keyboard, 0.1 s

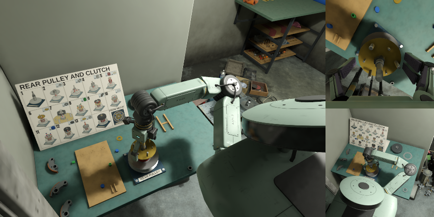R -25 737 506, 1 100 -1, 45 0 89, 114. Base. Camera 1699, 5 71 71, 100 -7 0

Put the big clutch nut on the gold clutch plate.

> r3
